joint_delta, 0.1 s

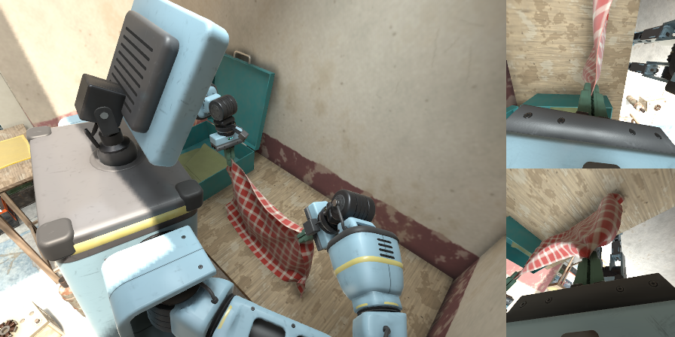R joints 89 62 -77 116 -70 83 -109, 358 -219 289, -15 40 -90, -32 -89 -34, 2. L joints 97 50 -83 123 97 -87 -17, 355 170 289, 0 -16 -99, -100 0 0, 2. Torso joints 518. Base. Camera -10 -488 924, 43 61 -66, 83 -56 2

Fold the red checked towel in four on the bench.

R499476473447485486465498 L484478485452472505471498
